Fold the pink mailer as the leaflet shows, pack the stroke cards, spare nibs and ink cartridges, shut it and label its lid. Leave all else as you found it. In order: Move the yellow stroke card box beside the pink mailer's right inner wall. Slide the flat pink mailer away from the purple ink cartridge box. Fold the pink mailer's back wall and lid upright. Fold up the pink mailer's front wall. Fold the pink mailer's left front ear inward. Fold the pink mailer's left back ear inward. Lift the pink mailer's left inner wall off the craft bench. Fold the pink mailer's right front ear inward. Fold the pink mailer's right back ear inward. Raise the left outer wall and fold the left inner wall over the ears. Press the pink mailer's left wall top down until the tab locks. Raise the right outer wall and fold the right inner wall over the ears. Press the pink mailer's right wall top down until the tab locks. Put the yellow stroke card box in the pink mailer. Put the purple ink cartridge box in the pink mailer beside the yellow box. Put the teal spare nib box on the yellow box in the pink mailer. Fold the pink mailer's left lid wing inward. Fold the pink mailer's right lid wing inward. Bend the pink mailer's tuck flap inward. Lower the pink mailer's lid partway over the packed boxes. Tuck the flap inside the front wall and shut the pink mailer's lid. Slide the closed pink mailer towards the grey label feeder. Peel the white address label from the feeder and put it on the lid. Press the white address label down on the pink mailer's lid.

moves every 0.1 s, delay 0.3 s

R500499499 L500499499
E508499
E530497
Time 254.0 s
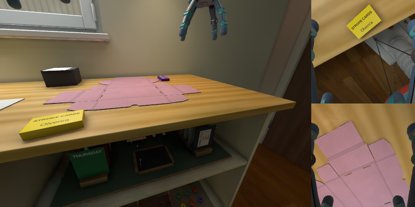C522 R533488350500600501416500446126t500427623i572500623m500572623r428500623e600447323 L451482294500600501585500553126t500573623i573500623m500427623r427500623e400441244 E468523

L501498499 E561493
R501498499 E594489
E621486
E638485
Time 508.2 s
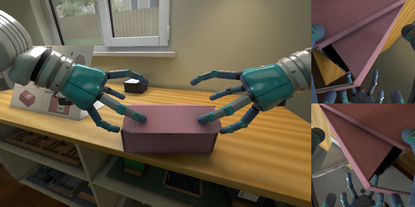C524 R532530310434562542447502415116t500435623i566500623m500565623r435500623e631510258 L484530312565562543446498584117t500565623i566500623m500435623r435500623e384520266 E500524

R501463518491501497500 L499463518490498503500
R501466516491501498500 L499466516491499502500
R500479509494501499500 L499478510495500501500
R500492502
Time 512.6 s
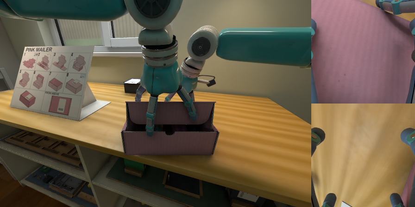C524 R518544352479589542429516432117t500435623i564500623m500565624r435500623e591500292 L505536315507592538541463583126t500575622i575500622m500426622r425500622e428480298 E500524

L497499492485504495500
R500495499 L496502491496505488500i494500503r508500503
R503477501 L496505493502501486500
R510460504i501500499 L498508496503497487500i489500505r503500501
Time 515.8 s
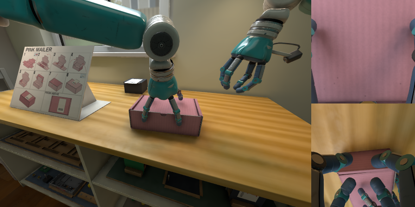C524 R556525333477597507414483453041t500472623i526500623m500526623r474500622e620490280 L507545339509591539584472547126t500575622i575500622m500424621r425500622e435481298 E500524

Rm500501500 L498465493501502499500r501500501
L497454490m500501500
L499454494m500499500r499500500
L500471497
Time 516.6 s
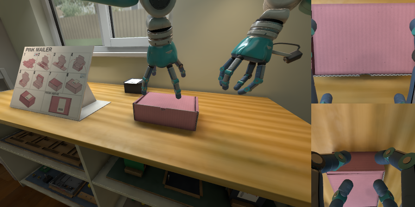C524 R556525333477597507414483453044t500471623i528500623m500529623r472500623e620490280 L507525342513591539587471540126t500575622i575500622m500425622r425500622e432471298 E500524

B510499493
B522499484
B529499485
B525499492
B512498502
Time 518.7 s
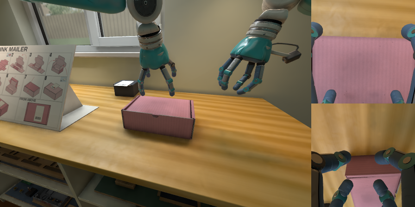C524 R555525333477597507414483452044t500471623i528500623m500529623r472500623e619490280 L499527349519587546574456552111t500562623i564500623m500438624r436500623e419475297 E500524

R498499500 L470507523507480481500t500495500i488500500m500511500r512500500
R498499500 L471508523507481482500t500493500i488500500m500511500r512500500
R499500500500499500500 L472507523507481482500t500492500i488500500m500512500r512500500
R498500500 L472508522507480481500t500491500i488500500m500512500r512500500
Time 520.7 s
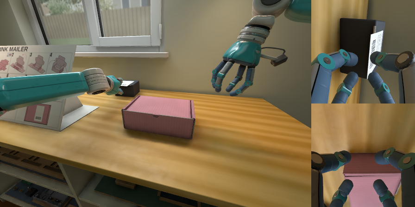C524 R552527335477597506417483448044t500471623i528500623m500529623r472500623e616491283 L451543390498534594429433522028t500521623i520500623m500480623r480500623e409519281 E500524

L505498519
L505498520
R500498499 L503499516
L502499512
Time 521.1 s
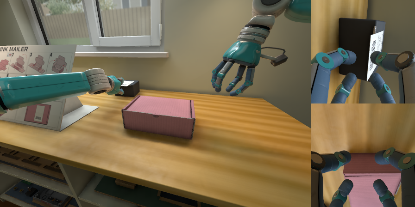C524 R552527335477597506417483448044t500471623i528500623m500529623r472500623e616491283 L451543393498534594429433522030t500522623i521500623m500478623r478500623e411518283 E500524

L502498508
hold
hold
Lt500496500i495500500m500504500r504500500
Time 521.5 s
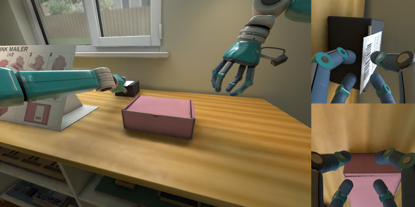C524 R552527335477597506417483448044t500471623i528500623m500529623r472500623e616491283 L453543401498534594429433522030t500522623i522500623m500478623r478500623e421513288 E500524

Lt500495500i494500500
Lt500495500i494500500m500505500r505500500
Lt500495500i494500500m500505500r505500500
Lt500495500i494500500m500505500r505500500
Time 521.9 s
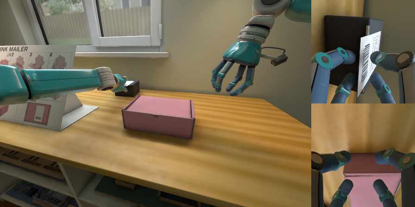C524 R552527335477597506417483448044t500471623i528500623m500529623r472500623e616491283 L453543402498534594429434523026t500519623i520500624m500480623r480500623e421513288 E500524

Lt500495500i494500499m500505500r505500500
Lt500495500i494500499m500505500r505500500
Lt500495500i494500500m500505500r505500500
Lt500495500i495500500m500505500r505500500
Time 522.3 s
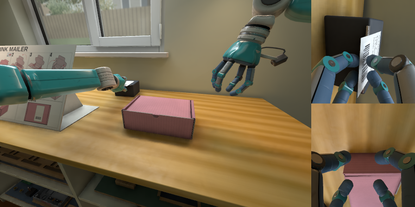C524 R552527335477597506417483448044t500471623i528500623m500529623r472500623e616491283 L453543401498534594429433523016t500514623i514500624m500485623r485500623e421513288 E500524

Lt500499500m500506500r506500500
Lt500501500i500500499m500506500r506500500
Lt500498499i497500499m500502499r502500499
Lt500492496i489500494m500509494r509500494
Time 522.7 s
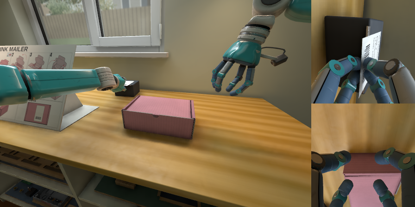C524 R552527335477597506417483448044t500471623i528500623m500529623r472500623e616491283 L453543401498534594429433522005t500508624i508500624m500490624r490500624e421513288 E500524

Lt500487493i481500489m500516489r516500489
Lt500486492i478500486m500521486r521500486
Lt500491495i485500491m500514491r515500490
L500500499t500490494i483500490m500515490r517500489
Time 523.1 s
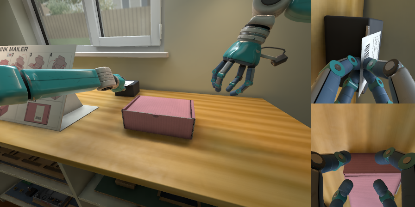C524 R552527335477597506417483448044t500471623i528500623m500529623r472500623e616491283 L453543401498534594429433522002t500507623i508500624m500492624r492500624e421513288 E500524

Lt500489493i482500488m500517489r519500488
Lt500487492i480500486m500519487r521500486
L500500500r520500487
hold
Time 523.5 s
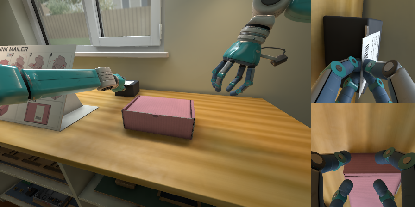C524 R552527335477597506417483448044t500471623i528500623m500529623r472500623e616491283 L453543402498534594429433522000t500506623i507500623m500493623r492500623e421513288 E500524

Lm499518488
hold
L500500500
hold
L499498496
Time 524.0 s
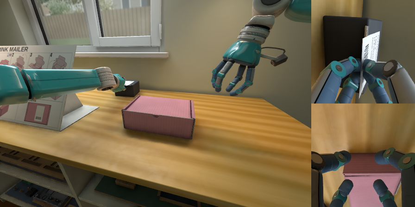C524 R552527335477597506417483448044t500471623i528500623m500529623r472500623e616491283 L453543402498534594429433522000t500506623i506500623m500493623r492500623e421513288 E500524

L499496492
L498494488i480499487m499518488r520499487
L497488484i480499487m499518488r519499488
L497480487i481499487m499518488r519500487
L498474490i480499487m499518488
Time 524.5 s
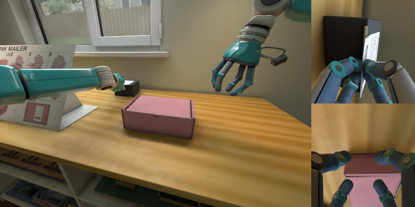C524 R552527335477597506417483448044t500471623i528500623m500529623r472500623e616491282 L452542399498534594429434522000t500506623i506500623m500493623r493500623e417514286 E500524

L500464495i480499487m499518488
L503459497i480499487m499518489
L516470484i480499487m499518489
L530485468499501500500i480499487m499518489
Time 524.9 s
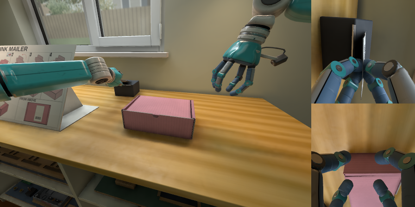C524 R552527335477597506417483448044t500471623i528500623m500529623r472500623e616491283 L452533395498534594429434523000t500506623i506500623m500493623r494500623e411513285 E500524

L536493460i480499487m499518489
L537494459499501500500i480499487m499517489
L536496459499502501500i480499487m499517489
L536497460i480498487m499517489
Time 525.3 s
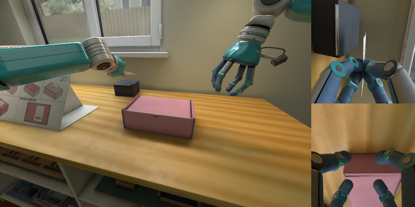C524 R552527335477597506417483448044t500471623i528500623m500529623r472500623e616491283 L463522384499535594429434524000t500506623i506500623m500493623r494500623e410512286 E500524

L536497460499501500500i480498487m499517489
L537498459499501500500i480498487m499517489r519499487
L537498459499501500500i480498487m499517489r519499487
L537498459499502500500i480498487m499517489r519499487
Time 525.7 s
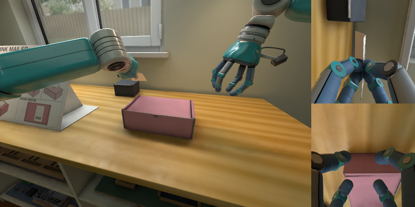C524 R552527335477597506417483448044t500471623i528500623m500529623r472500623e616491283 L479522366501536593430434526000t500506623i506500623m500493623r494500623e415516285 E500524

L536498459i480498487m499517489r519499487
L535497460499501500500i480498487m499517489r519499487
L535496461499501500500i480498487m499517489r519499486
L531497465499501501500i480498487m499517489r519499486
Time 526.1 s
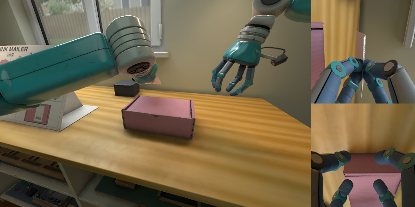C524 R552527335477597506417483448044t500471623i528500623m500529623r472500623e616491283 L495522348503538593430434529000t500506623i506500623m500493623r494500623e426520284 E500524

L518497479i480498487m499517489r519499486
L506498493i480498487m499517489r519499486
Li480498487m499517489r519499486
Li480498487m499517489r519499486
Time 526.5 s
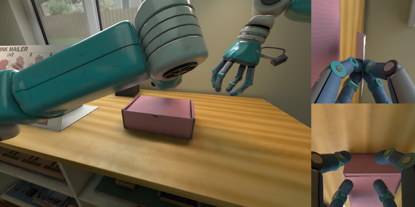C524 R552527335477597506417483448044t500471623i528500623m500529623r472500623e616491283 L507521335504539592431434531000t500506623i506500623m500493623r494500622e436522283 E500524

R498499500 L500500499i481498487m499516489r519499486
R484500503499500495500 L498511499503500499500i481498487m499516489r519499486
R469501507497500490500 L497522498505499498500i481498487m499516490r520499486
R462501509497499488500 L496523495501499499500i481498487m499516490r520499486
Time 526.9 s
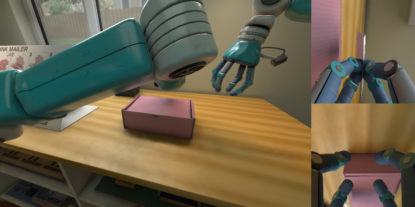C524 R552527335477597506417483448044t500471623i528500623m500529623r472500623e616491283 L508521334503539592431434530000t500506623i506500623m500493623r494500622e437522283 E500524

R463501508497499488500 L498518492495500501500i481498487m499516490r520499486
R464501508497500488500 L499514491490500503500i481497487m499516490r520499486
R463501508498500488500 L499512492486500504500i481497487m499516490r520498486
R463502509498500488500 L499511495482500505500i481497487m499516490r520498486
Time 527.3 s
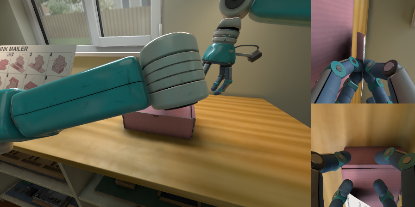C524 R537528339493600501415495447044t500471623i528500623m500529623r472500623e597488293 L507531333503539592431434530000t500506623i506500623m500493623r494500622e435526280 E500524

R464504508497500489500 L499510496481500505500i481497488m499516491r520498486
R470513506498500490500 L499505497488500503500i481497488m499516491r520498486
R478522504499500492500 L500501498496500501500i481497488m499516491r520498486
R488522503 Li481497487m499516490r520498486
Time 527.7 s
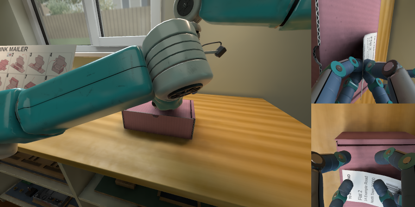C524 R521530343511599497415508448044t500471623i528500623m500529623r472500623e572484299 L506537330500560580435439546000t500506623i506500623m500493623r494500622e438526280 E500524

R495517501500500499500 L500499500i480497487m499516490r520498486
R499515499 Li480497487m499516490r520498486
R500514499 Lt500490494i485498491m499512493r516498490
R501514499m500503502 L500498500t500496498i495499497m500504498r506499497
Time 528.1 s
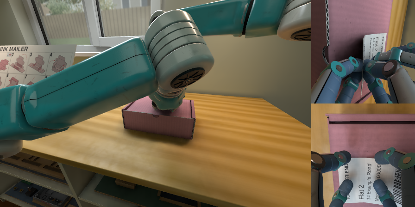C524 R515539344519598495416513447043t500471623i528500623m500528622r472500623e559487297 L506538330499563577435441548000t500506623i506500623m500493623r494500622e439526280 E500524

Rm500506503r496500502 Lt500501500i501500500m500499500r499500500
Rm500507504r495500503 Lt500502500i502500500m500498500r498500500
Rm500509504r494500504 Lt500503499i503500499m500497499r497500499
Rm500510505r493500505 Lt500504499i505500499m500496499r496500499
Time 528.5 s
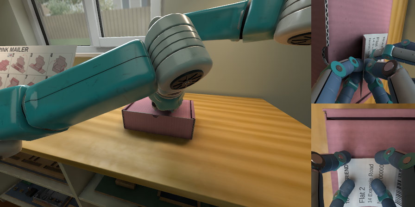C524 R514541345518598497416513447039t500471623i528500623m500524620r475500620e558488298 L506538330499563577435440548002t500508623i507500623m500492624r493500623e439526280 E500524

Rm500511505r492500505 Li505500500r498500500
Rm500512505r491500505 Lm500497500
Rm500513505r490500505 Li504500501m500498501
Rm500514505r489500505 Li504500501
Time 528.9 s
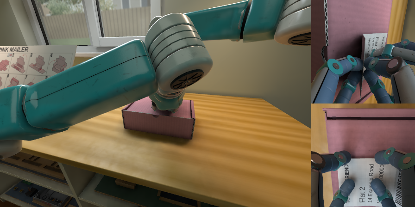C524 R514540345517598497416513447039t500471623i528500623m500523621r475500621e559488298 L506538330499563577435441548010t500512622i510500622m500488623r489500622e439526280 E500524

Rm500516505r488500505 Li504500501
Rm500517505r487500505
Rm500518505r486500505 L499499500
Rm500519505r485500505 L499499499
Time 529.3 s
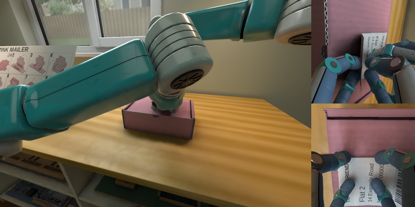C524 R514540345517598497416513447039t500471623i528500623m500523622r476500622e559488298 L507538330499563578435441548012t500512622i512500623m500486623r489500623e439526280 E500524

Rm500520505r484500505 L498499495
Rm500521505r483500505 L497500491499501500500t500500501i501500500r499500500
Rm500523505r482500505 L497500489i499500500
Rm500524505r481500505 L496499489500502500500t500505501i503500500m500496500r494500501
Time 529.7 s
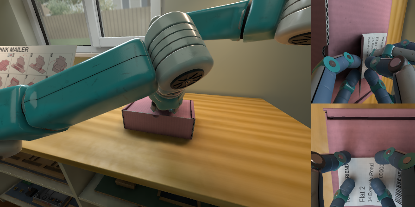C524 R514540345517598497416513447039t500471623i528500623m500523622r476500622e559488298 L506538329499563578435440548013t500512622i514500623m500486624r489500623e438527280 E500524

Rm500525505r480500505 L490494492500506500500t500509500i508500500m500492500r490500501
R502511498m500526504r479500505 L481489497500509500500t500503500i503500500m500497500r496500501
R502505498m500527504r478500505 L467487505498507501500t500508500i509500500m500491500r490500500
R502498498m500528504r478500505 L456486512496504501500t500515500i515500500m500485500r484500500
